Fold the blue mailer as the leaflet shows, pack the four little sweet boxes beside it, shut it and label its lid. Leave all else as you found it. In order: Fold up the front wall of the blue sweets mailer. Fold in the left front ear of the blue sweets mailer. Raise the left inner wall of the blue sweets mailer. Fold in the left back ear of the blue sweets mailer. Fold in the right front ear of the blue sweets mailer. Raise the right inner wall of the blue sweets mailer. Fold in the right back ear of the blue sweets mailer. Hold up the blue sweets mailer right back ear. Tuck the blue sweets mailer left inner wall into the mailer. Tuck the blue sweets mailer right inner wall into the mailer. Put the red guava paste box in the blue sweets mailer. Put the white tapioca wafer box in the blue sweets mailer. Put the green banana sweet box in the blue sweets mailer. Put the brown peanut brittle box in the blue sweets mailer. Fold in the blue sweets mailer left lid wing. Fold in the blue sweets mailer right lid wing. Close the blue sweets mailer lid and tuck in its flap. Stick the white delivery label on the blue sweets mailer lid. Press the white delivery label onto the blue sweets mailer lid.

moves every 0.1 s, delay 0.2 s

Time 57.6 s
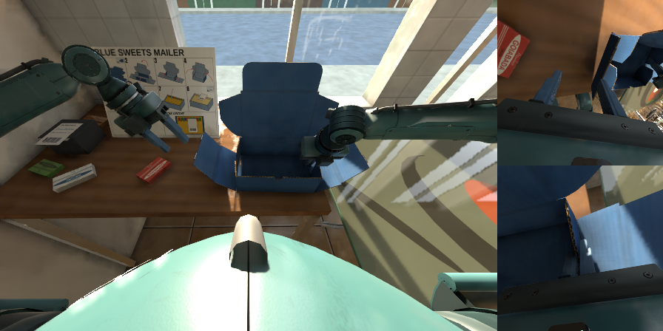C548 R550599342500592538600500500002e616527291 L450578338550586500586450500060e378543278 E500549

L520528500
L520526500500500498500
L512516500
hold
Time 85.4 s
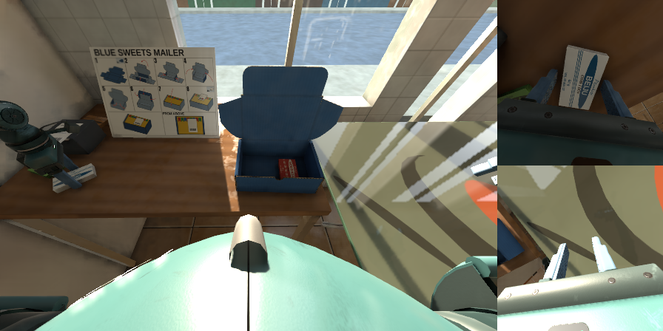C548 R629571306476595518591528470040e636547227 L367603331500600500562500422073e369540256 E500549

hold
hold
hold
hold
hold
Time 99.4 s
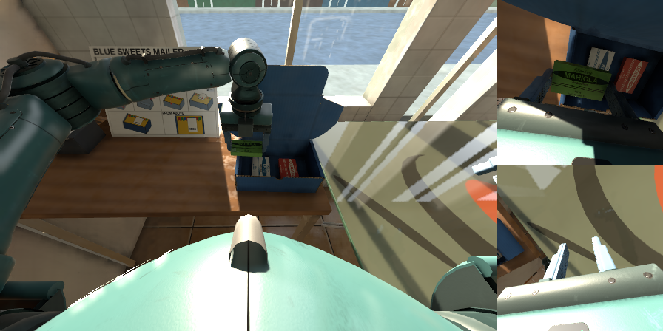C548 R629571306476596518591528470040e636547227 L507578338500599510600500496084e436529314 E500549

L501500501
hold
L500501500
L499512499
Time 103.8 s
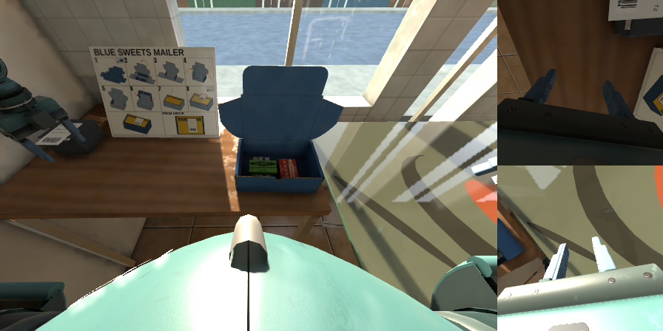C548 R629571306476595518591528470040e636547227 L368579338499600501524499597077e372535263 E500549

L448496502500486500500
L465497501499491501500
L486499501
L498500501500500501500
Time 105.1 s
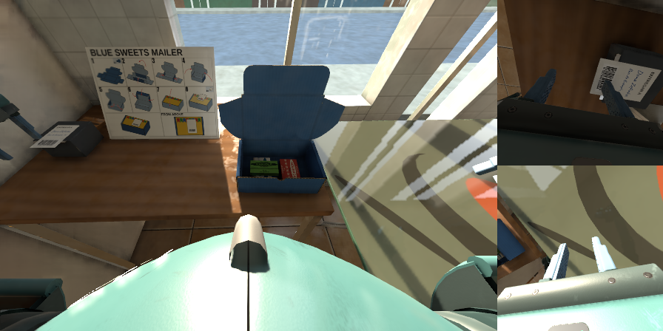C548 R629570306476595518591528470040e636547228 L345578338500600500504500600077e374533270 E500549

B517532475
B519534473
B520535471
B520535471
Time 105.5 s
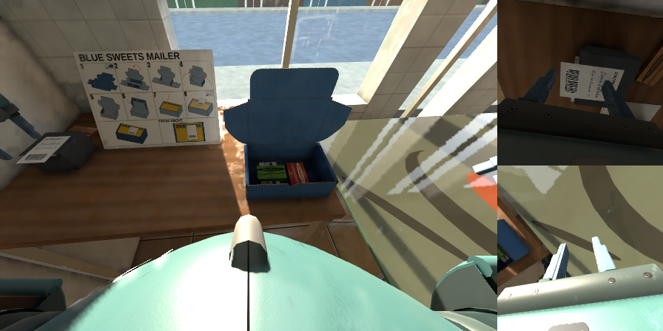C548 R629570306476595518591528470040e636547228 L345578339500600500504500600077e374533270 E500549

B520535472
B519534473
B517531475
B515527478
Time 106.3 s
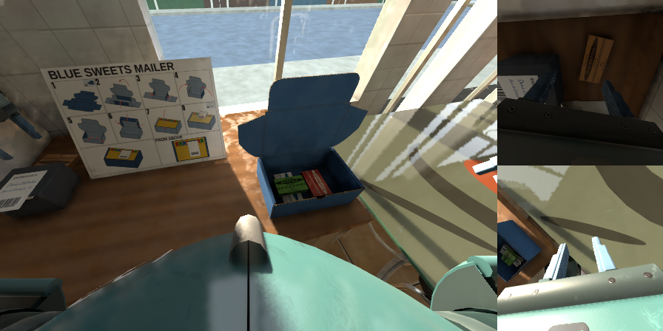C548 R629570306476596518591528470040e636547227 L345578338500600500504500600077e375533270 E500549

hold
hold
hold
hold
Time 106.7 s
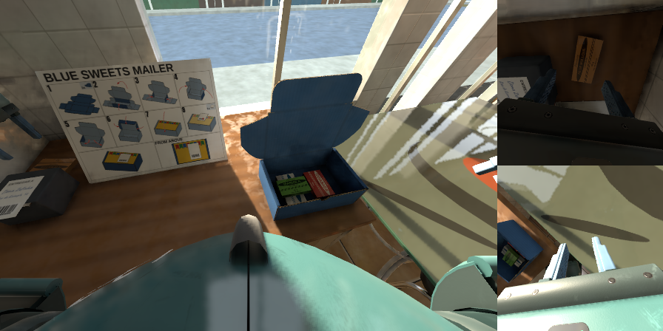C548 R629570306476595518591528470040e636547228 L345578338500600500504500600077e374533270 E500549

hold
L498519506500497500500
L496539511500495500500
L497549509
L499547503500499500496
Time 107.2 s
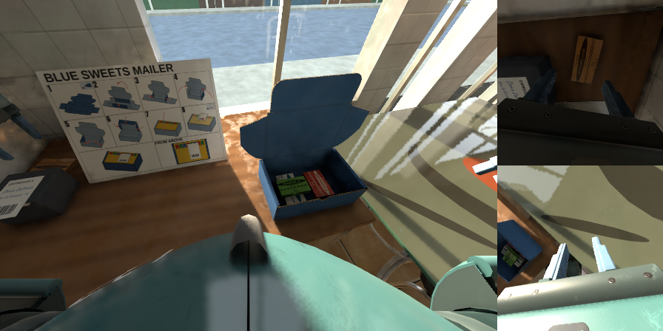C548 R629570306476595518591528470040e636547228 L344583340500600500501500600077e375535273 E500549

L500535500
L500523500
L500510500501500500500
hold
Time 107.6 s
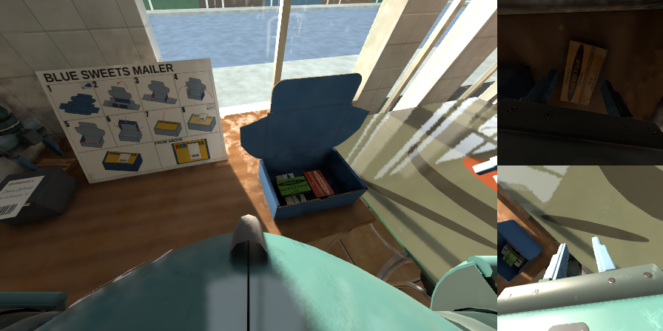C548 R629570306476595518591528470040e636547228 L344600342500600499499501600073e377541275 E500549

hold
L500500500500500500470
hold
hold
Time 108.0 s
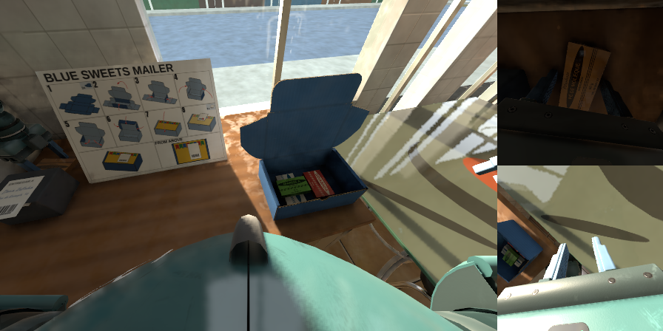C548 R629570306476595518591528470040e636547228 L344602342500600500499500600073e376541274 E500549

hold
hold
hold
L500497500
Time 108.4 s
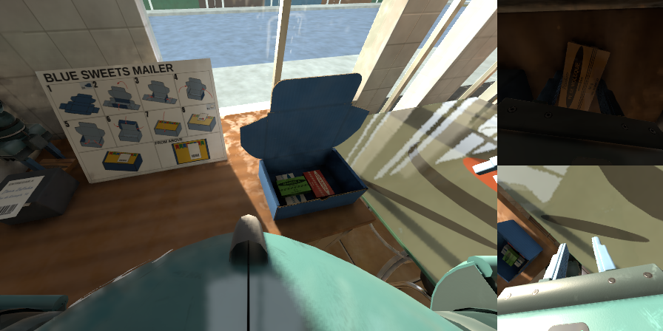C548 R629570306476595518591528470040e636547228 L344602342500600500499500600054e376541274 E500549

L500482501
L500464500
L501455496
L502457490e495483487
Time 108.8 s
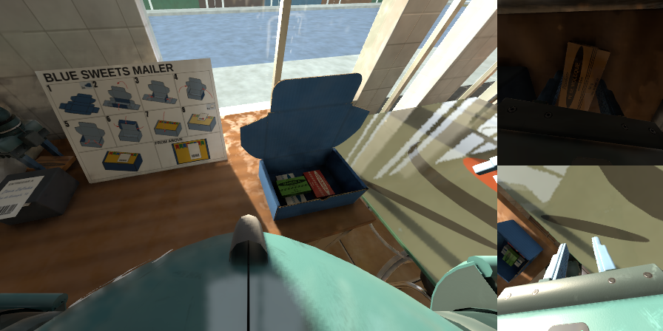C548 R629570306476595518591528470040e636547228 L344595342500600500499500600054e376539274 E500549

L504462482
L505468476
L504481483
hold
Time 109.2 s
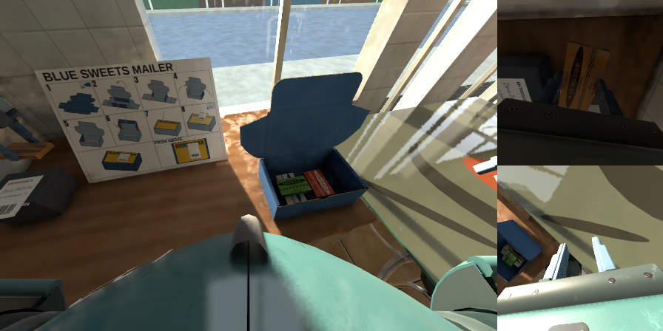C548 R629570306476595518591528470040e636546228 L345578335500600500499500600054e372533265 E500549

hold
L500501500
hold
hold
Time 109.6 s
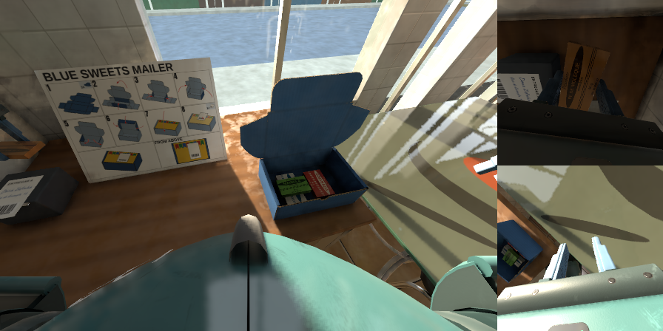C548 R629570306476595518591528470040e636546228 L346576333500600500499500600054e372533263 E500549

B499497502
B496492505
B494486509
B491480512
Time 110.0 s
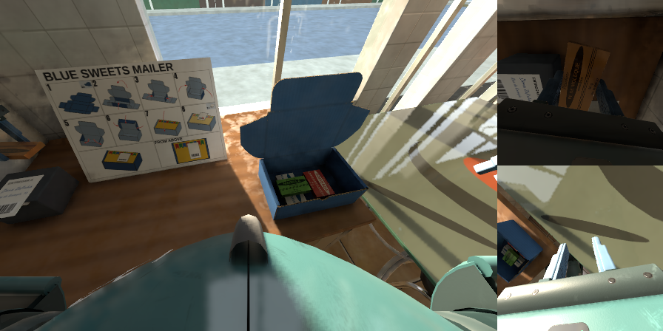C548 R629570306476596518591528470040e636546227 L346577333500600500499500600054e372533263 E500549

B490475516
B488472518
B487468520
B485465522
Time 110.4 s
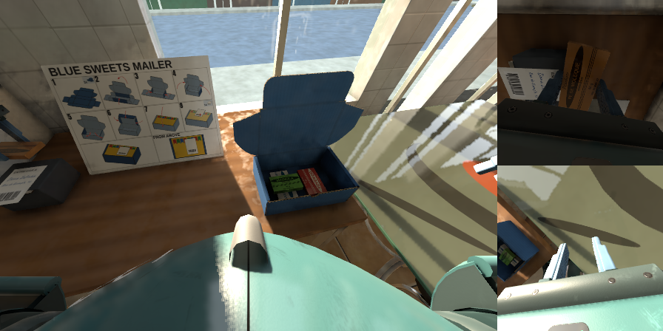C548 R629570306476596518591528470040e636546228 L345576333500600500499500600054e372533263 E500549

B484463524
B484463524
B485464524
B485465523
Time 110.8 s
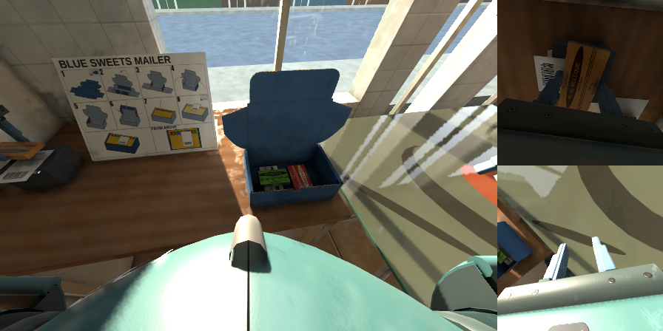C548 R629570306476595518591528470040e636546228 L345576333500600500499500600054e372533263 E500549

B486467521
B487469519
B489473517
B491477515
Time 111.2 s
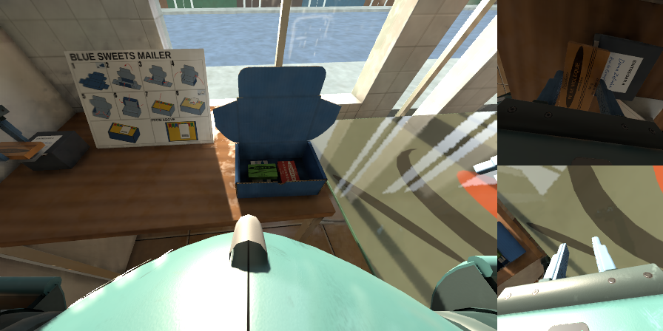C548 R629570306476595518591528470040e636546228 L345576333500600500499500600054e372533263 E500549

B493483512
B495489508
B497494504
hold
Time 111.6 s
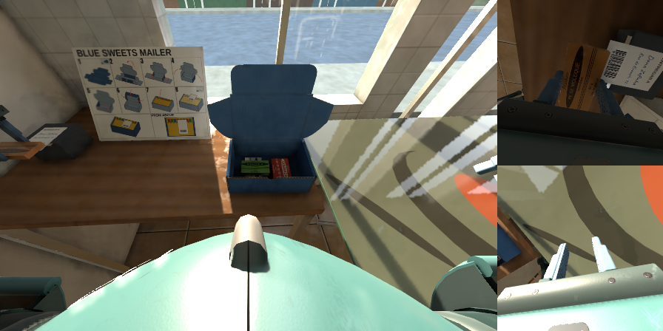C548 R629570306476595518591528470040e636546228 L345576333500600500499500600054e371533263 E500549

hold
hold
hold
hold
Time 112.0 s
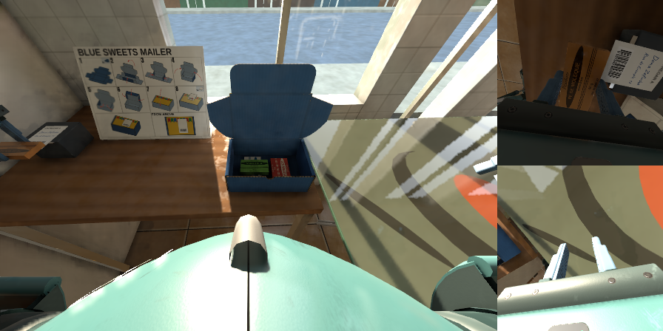C548 R629570306476595518591528470040e636546228 L345576333500600500499500600054e372533263 E500549

L522500500500505500500
L544501500500511500500
L554501499500514500500
L555501499500513499500
L554500499500513499500
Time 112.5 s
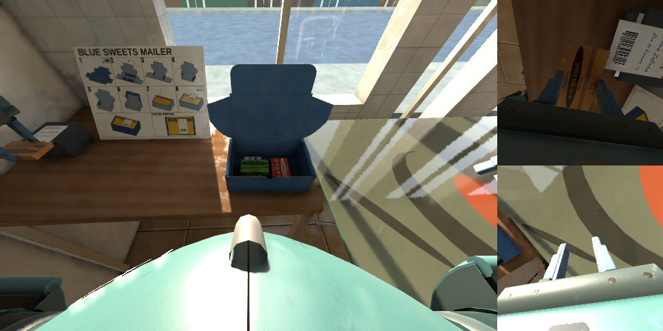C548 R629570306476595518591528470040e636546228 L357577333499600500509500600054e370534259 E500549

L555500500499514499500
L555500500499514499500
L555500500500513499500e503497508
L553500499500513499500e504494511
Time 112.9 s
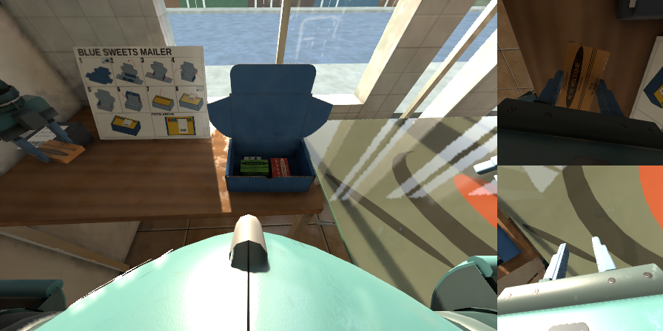C548 R629570306476595518591528470040e636546228 L380577333500600500529500596054e370535260 E500549

L553500499500513499500
L554501499500513500500
L554500500500513500500
L553500500500514499500
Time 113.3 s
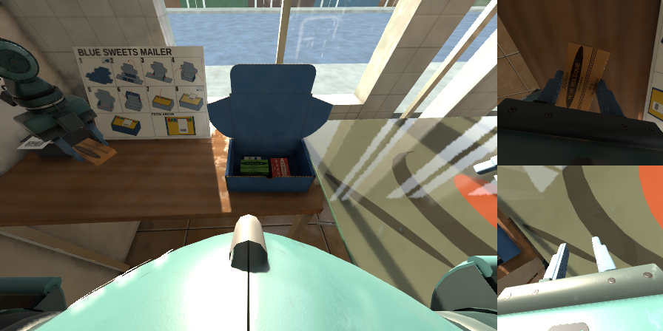C548 R629570306476595518591528470040e636546228 L403577333500600500547500588054e373533266 E500549

L554500500500514499500
L554500500500513499500
L553500500500513500500e520494531
L553500500500513500500e523494532
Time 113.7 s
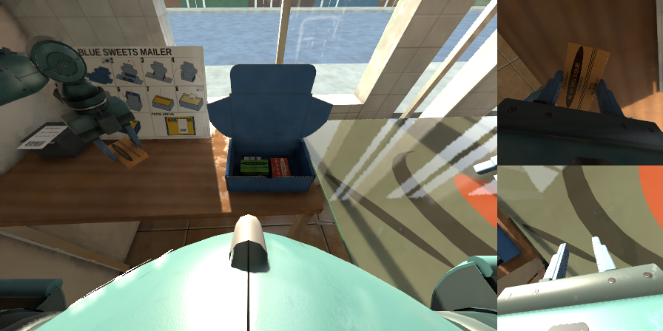C548 R629570306476596518591528470040e636546228 L426577333500600500564500577054e379532278 E500549

L553499500500513500500e525496532
L553500501500514499500e529495532
L553500501500514499500
L554500501500513499500
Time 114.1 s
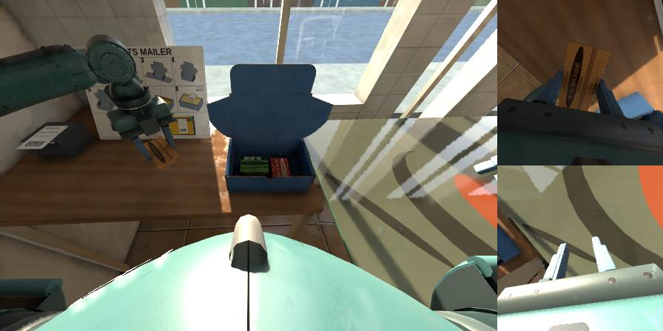C548 R629570306476595518591528470040e636547228 L449577333499600500577500564054e389530292 E500549

L553500501500513500500
L553500502500513500500
L553500502500513499500
L553500502500513499500e545496521
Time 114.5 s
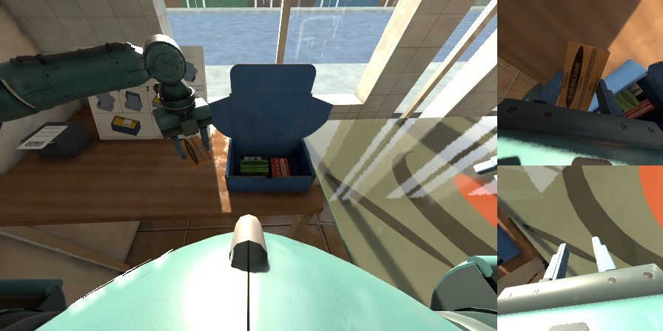C548 R629570306476596518591528470040e636546228 L472577334499600500588501547054e406529304 E500549

L553500502500513500500
L554500503500514500500
L553500503501514499500
L553500504501513499500
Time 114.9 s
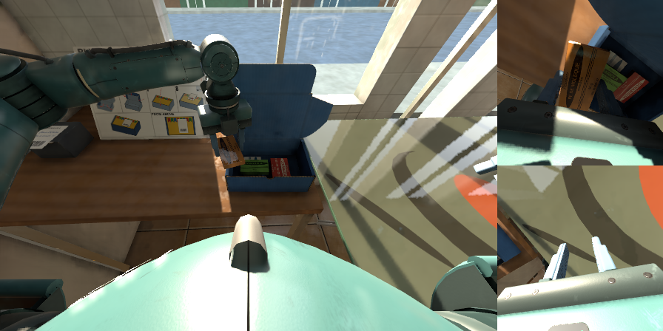C548 R629570306476596518591528470040e636546228 L495577334499600499596501529054e426528313 E500549

L553500504500513499500
L554500504500513499500e555498501
L550500504501512499500e550497497
L531500503501508500500
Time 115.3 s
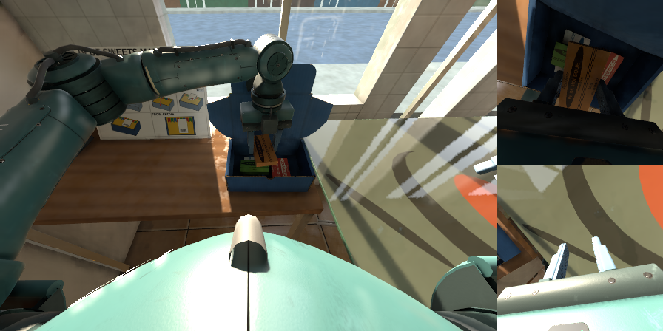C548 R629570306476596518591528470040e636546228 L517577336500600499600500509054e448528315 E500549

L511500502
hold
hold
hold
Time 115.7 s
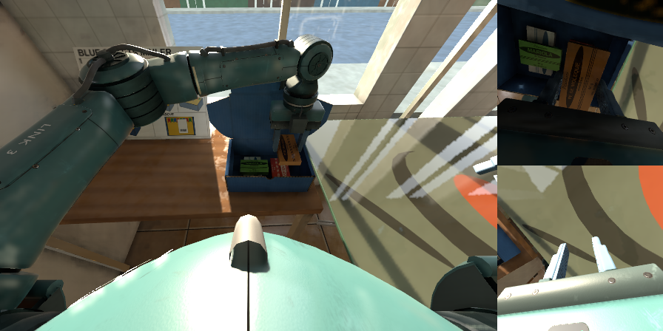C548 R629570306476595518591528470040e636546228 L529578337499600500600501500054e457528314 E500549

hold
L499500500
L499500501
hold
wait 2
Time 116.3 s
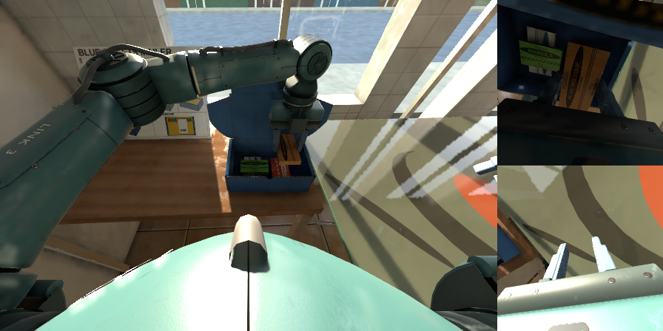C548 R629570306476595518591528470040e636546228 L528578337500600500600500500054e457528314 E500549

L500514500
L501529500
L501537499
L501535499
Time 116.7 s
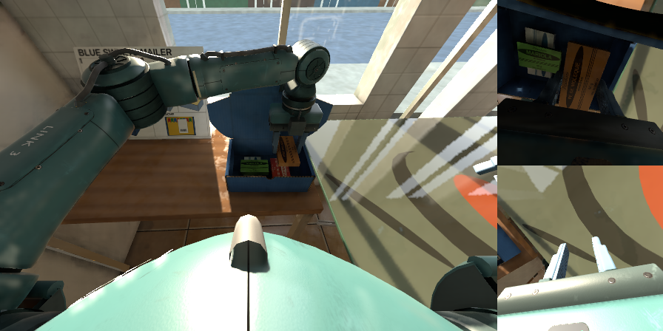C548 R629570306476595518591528470040e636546228 L528584337499600500600501500054e457531314 E500549

L500529500
L500522500500500500513
L500511500
L500503500
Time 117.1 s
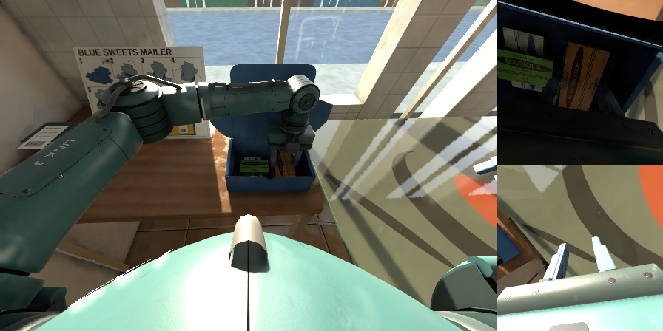C548 R629570306476595518591528470040e636546228 L529596337499600500600501500057e457538314 E500549

hold
L500497500
Re500500499 L500483500e499488500
L500468500e500481500
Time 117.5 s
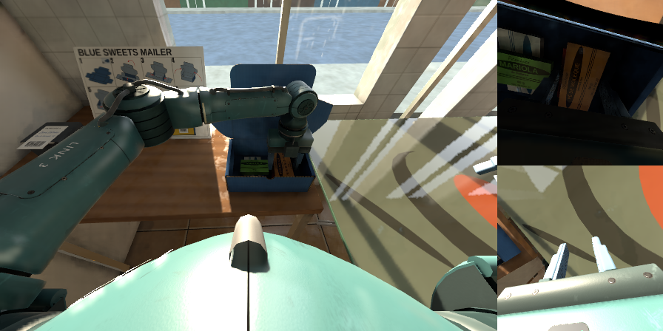C548 R629570306476595518591528470040e636546228 L529597337499600500600501500067e457539314 E500549

L500459501e500478499
L497460500500501499473e495479499
L481469497501506496500
L463477494502512492500
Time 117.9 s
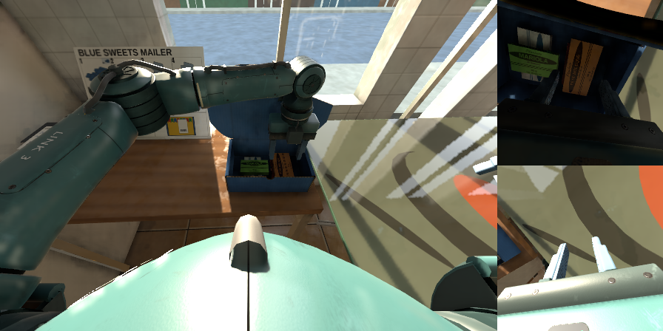C548 R629570306476595518591528470040e636546228 L528581337500600500600500500063e456530314 E500549

L453482493503514490500
L453483492503514490500
L454483492502515490500
L453483492502515490500e439503483
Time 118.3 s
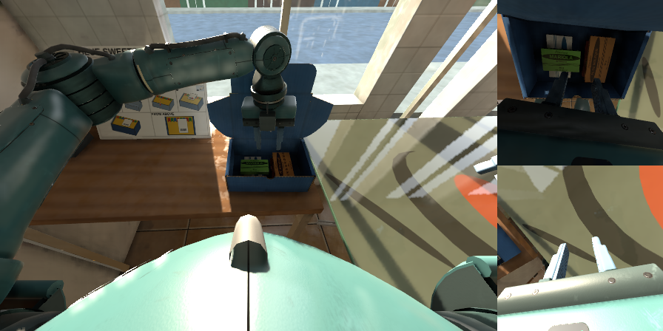C548 R629570306476595518591528470040e636546228 L511572334513599503597488481040e431529314 E500549

L452483492502515490500
R498499501499501501510 L453482492502515490500
R488495508495505504500 L453482492502515490500
R477490516491509507500 L456483493502515490490
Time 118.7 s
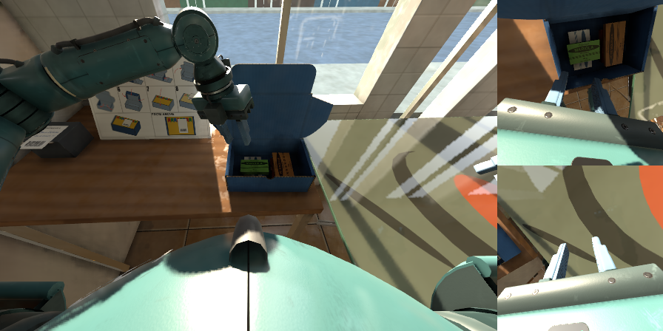C548 R628570307476595517591529470042e636546228 L491565331529596503588475459040e406531305 E500549

R472488519490511509500 L469490501505514491500
R472488520490512510500 L484497509508512491500
R472488520489512510500 L493500513510512491500
R471488520489511510500 L493500515510512491500
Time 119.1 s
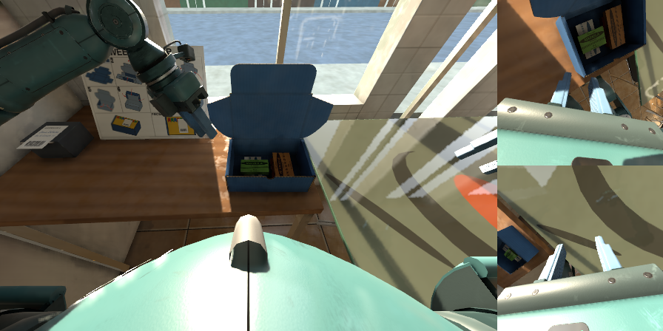C548 R618565314466594508581534452050e637538238 L478560331543590503573467440030e392536295 E500549

R471487520489511510500 L493499515510512491500
R472487520489512510500 L493499514510511491500
R472487520490512510500 L493499514510512491500
R471486520490512511500 L493499514510512490500
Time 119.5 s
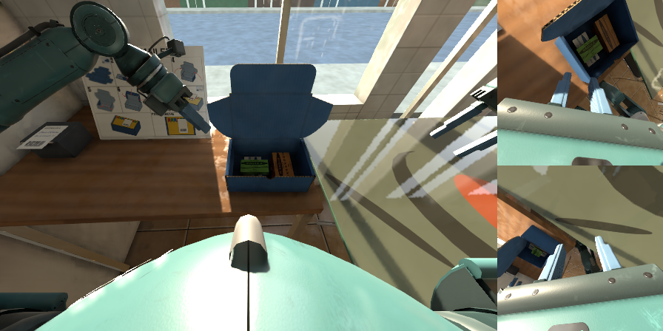C548 R606560322454589499567534434050e636531250 L475559337555583507557469424030e388540291 E500549

R471486520490512510500e493485523 L493499513510512490500
R472487521489511510500 L493499513511511491500
R472486521490511510500 L493499513511511491500
R472487521489512510500 L493499513510512491500
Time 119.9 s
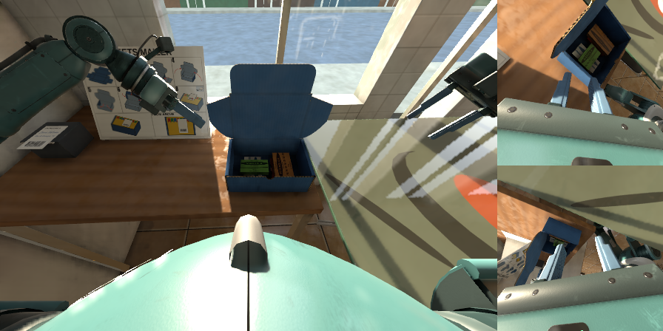C548 R593554331441580495549531418050e633526261 L472559343567573509538475411030e386545287 E500549

R472486520489512510500 L493498513510512491500
R472487521490512510500 L493498512510512491500
R472486521490512510500 L493498512510512490500
R472486521490512510500e490493517 L493499513510512490500
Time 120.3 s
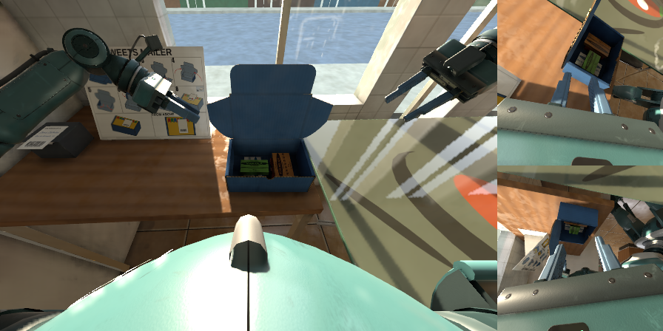C548 R581548340429570494530522407050e629523270 L468558348578563506519485403030e386550286 E500549

R472486522490511510500e490495517 L494500514510511491500e505507505
R472486522489512510500e491502516 L496503517509510493500
R472486522489512511500e492509516 L501511528506506496500
R475487521490511510500e492509515 L507520535
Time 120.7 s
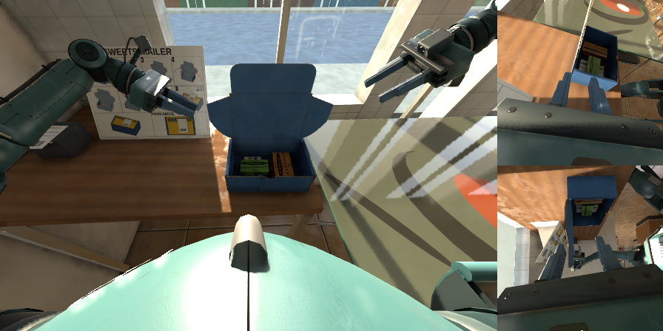C548 R569542349419558496511509401050e624521277 L466558355586551501502498400030e389553289 E500549

R484492513494507506500e495506510 L507516526
R494497504
hold
hold
